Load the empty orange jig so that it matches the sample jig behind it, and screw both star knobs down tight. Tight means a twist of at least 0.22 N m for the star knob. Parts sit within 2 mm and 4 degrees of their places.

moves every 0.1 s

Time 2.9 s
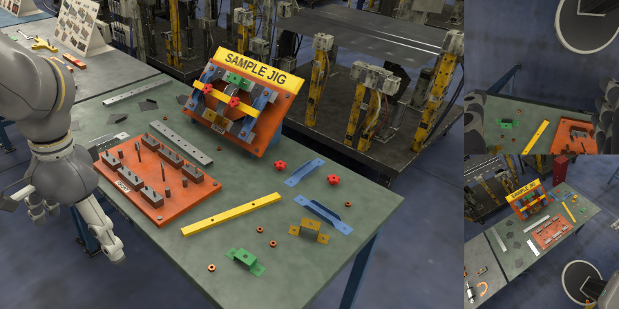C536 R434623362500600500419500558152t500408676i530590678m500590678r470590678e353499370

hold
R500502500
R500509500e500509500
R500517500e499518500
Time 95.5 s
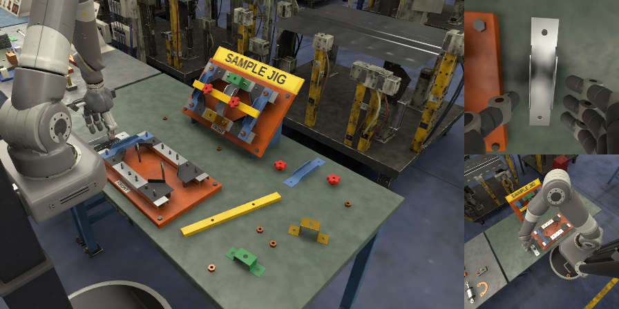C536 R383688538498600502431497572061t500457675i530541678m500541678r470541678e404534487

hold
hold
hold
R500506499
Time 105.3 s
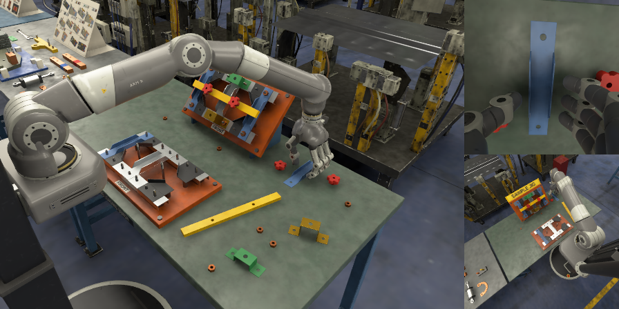C536 R564692495503600497570496429056t500459676i530538678m500539678r470538679e473587473

R500511500
R500507500501500500500
R500504500t500504500i500496500m500495500r500495500
R500502500t500505500i500495500m500494500r500494500
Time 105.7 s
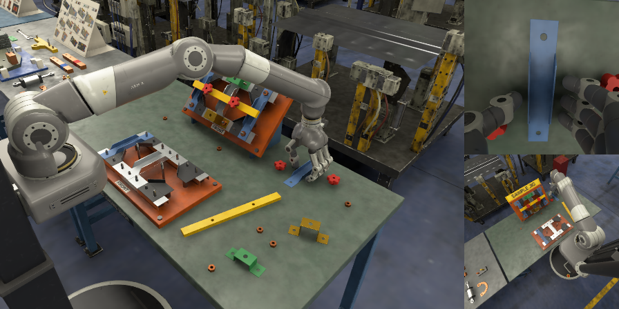C536 R564694495503600498570497429053t500460676i530536678m500537678r470536679e474589473

Ri500495500r500494500
Rt500505500i500495500m500494500r500494500
Rt500505500i500495500m500494500r500494500
Rt500505500i500495500m500494500r500494500
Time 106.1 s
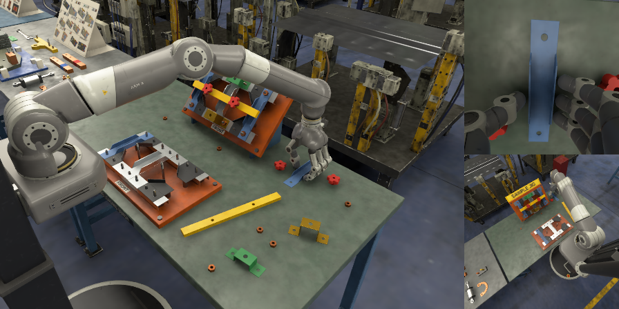C536 R564694495502600498570497429041t500465676i530530678m500529678r470529679e474589473

Rt500505500i500495500m500494500r500494500
Rt500505500i500495500m500494500r500494500
Rt500505500i500495500m500494500r500499499
Rt500499500i500495500m500499499
Rt500501500i500499500m500498499r500498499
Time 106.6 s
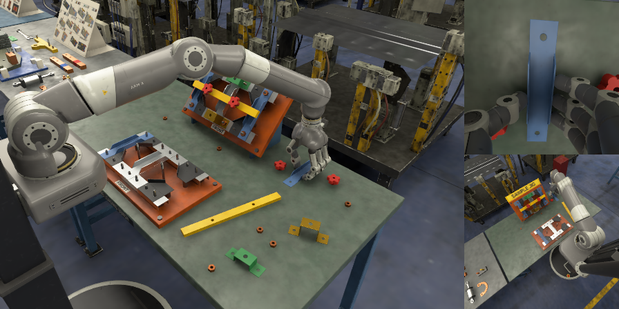C536 R564694495503600498570497429034t500468676i530525678m500525678r470525678e474589472

Rt500510497i500496498m500494498r500493498
R500501500t500519494i500492497m500490497r500489497
R500496500t500526491i500488496m500486496r500487496
R498489499
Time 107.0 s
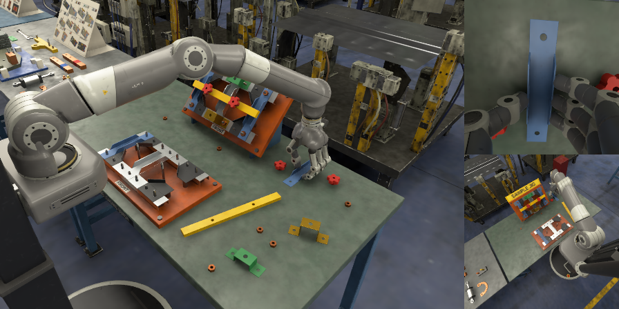C536 R564693495502600498570497429030t500470675i530524678m500523678r470523678e474589473

R492481497t500523492
R485476493500501500500r500487496
R474476487500503500500
R463479483499504500500
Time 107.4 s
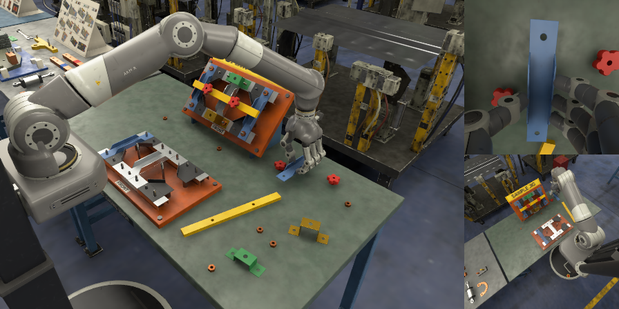C536 R556684490503600498568496427030t500470675i530524678m500523678r470523678e468574473

R455480480499504500500
R451478478500505501500
R449477475500505501500
R448477474499505501500
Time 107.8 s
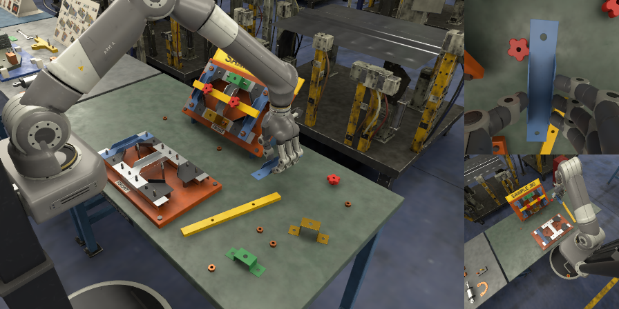C536 R535675480503600498563496422030t500470675i530524678m500523678r470523678e454551471

R448477476499505501500
R449477477499505501500
R452478477500505502500
R457480479500504502500
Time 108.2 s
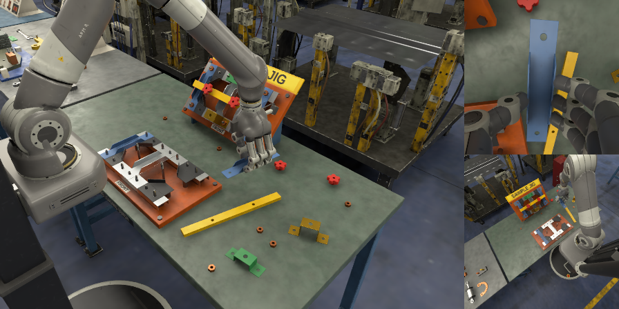C536 R513665469503600498557497418030t500470675i530524678m500523678r470523678e438533465

R468487485499503501500
R480497490499502501500
R490502496
R498501498
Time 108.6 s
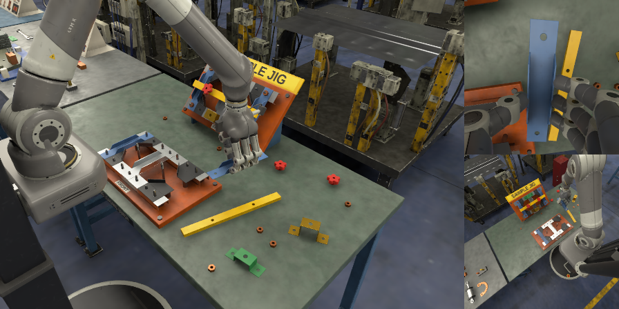C536 R505664466502600498555497417030t500470675i530524678m500523678r470523678e431528461

hold
hold
hold
B496500507
B487500522
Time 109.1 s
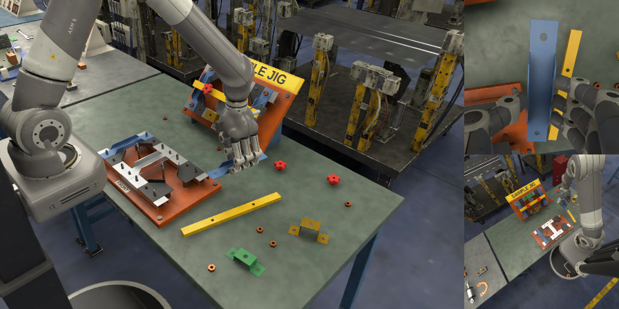C536 R505664466502600497556497417030t500470675i530524678m500523678r470523678e431528461

R498499500 B476499541
R497498500 B468498557
B465498563
B466498560
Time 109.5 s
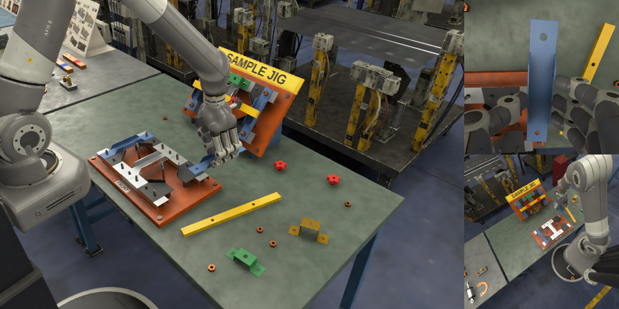C536 R487664474502600498567497426030t500470675i530524678m500523678r470523678e415528459

B471498552
B479499537
B490499517
R502500500
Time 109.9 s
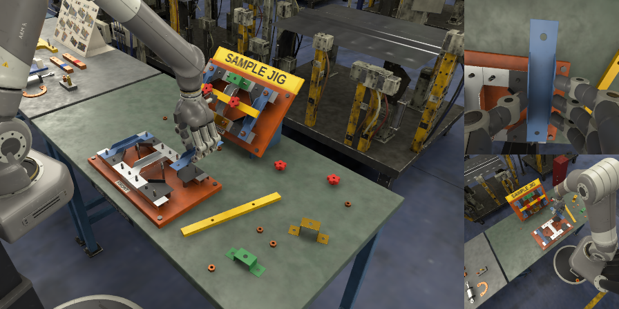C536 R474664479503600498575496434030t500470675i530524678m500523678r470523678e404528456

hold
hold
R499499499
hold
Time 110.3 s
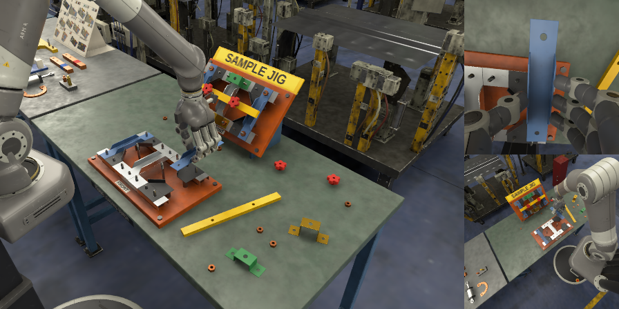C536 R474664479503600498575497434030t500470675i530524678m500523678r470523678e404528456

hold
hold
hold
R493502494500501500500 B500500500
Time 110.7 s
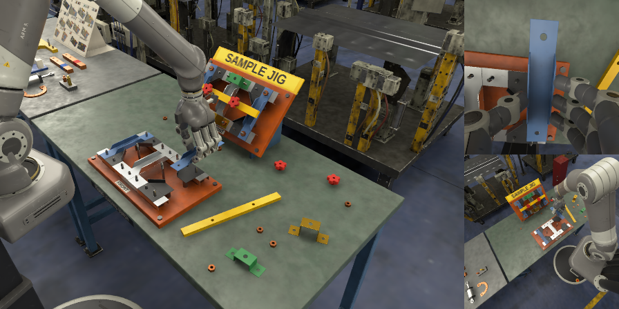C536 R475664479503600498575497434030t500470675i530524678m500523678r470523678e404528456

R485506487
R477510479500502500500
R472512475500503500500
R472511476
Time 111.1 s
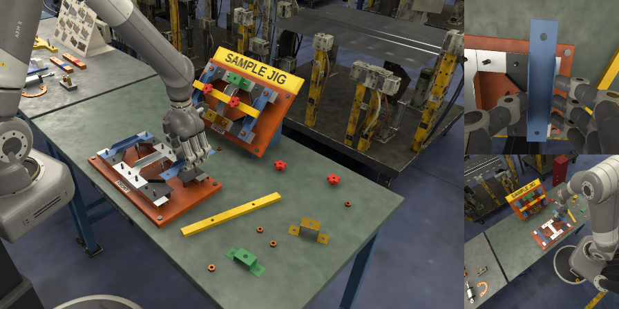C536 R466668470503600498573497431030t500470675i530524678m500523678r470523678e401525452

R476509479500502500500
R483509485
R491509492
R497505497
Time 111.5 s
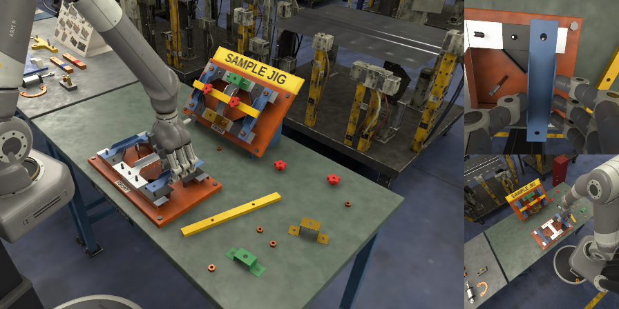C536 R458672463503600498571497430030t500470675i530524678m500523678r470523678e400523449

R499501499
hold
hold
R500505500500501499500
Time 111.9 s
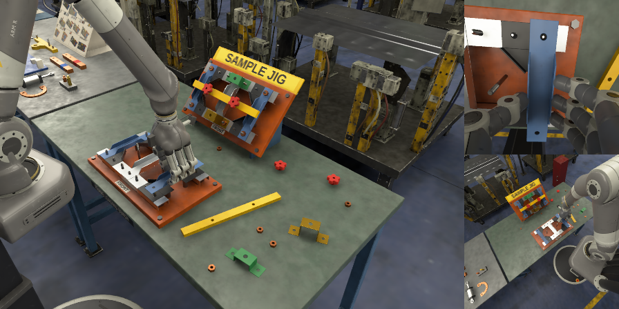C536 R458673463502600498571497430030t500470675i530524678m500523678r470523678e400524449

R500510500
R500512500
R500512500
R500511500
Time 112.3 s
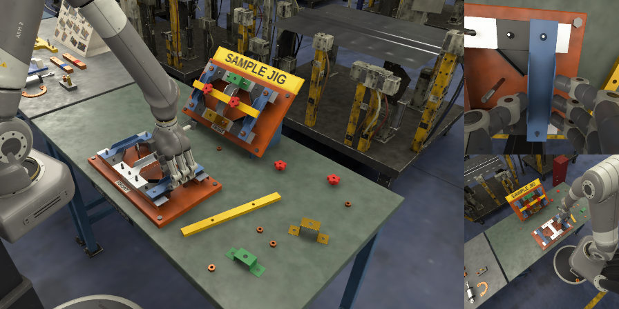C536 R458678463503600497571496429030t500470675i530524678m500523678r470523678e403526452

R500509499
R500505500
hold
hold
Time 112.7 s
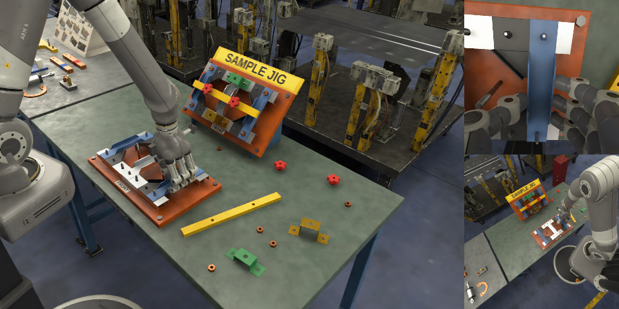C536 R458681463503600498571496429030t500470675i530524678m500523678r470523678e405527454

R500500500t500518494i500491497m500490497r500490497
Rt500506498i500497499m500497499r500496499
Rt500499500i500501500m500501500r500501500
Rt500498500i500502500m500502500r500502500
Rt500497500i500503500m500503500r500503500
Rt500496500i500504500m500504500r500504500
Rt500495500i500506500m500508500r500507500
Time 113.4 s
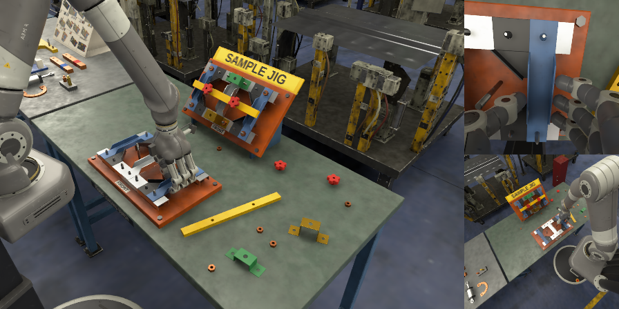C536 R458681463503600498571496429039t500465676i530528678m500528678r470527678e405527454

Rt500498500i500505500m500506500r500506500
Rt500501500i500504500
Rt500501500r500502500
R500498500
